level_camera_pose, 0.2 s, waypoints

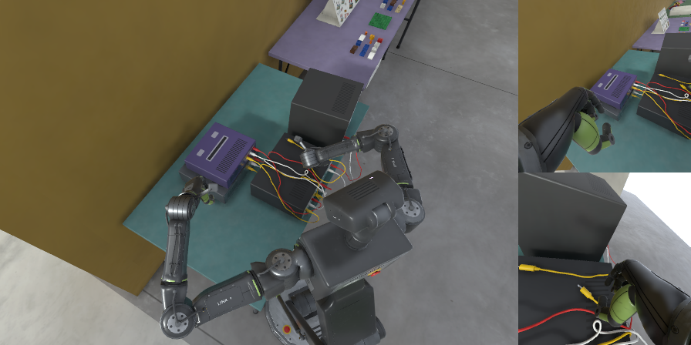R 252 1223 789, -13 97 22, 85 0 53, 10, tips 18 29 106, 17 65 108, 6 43 74, -10 40 66, -21 39 59. L -172 973 491, 39 91 16, 38 0 -92, 11, tips 18 -29 106, 17 -65 108, 6 -43 74, -10 -40 66, -21 -39 60. Base. Camera 1391, 0 86 51, 100 0 0
R563806447487597522585500553010t500500500i500500500m500500500r500500500l500500500 L457743373539591516538500408011t500500500i500500500m500500500r500500500l500500500 B500500500

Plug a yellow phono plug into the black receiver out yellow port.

R562811448487596523586500551010 Lr500500499
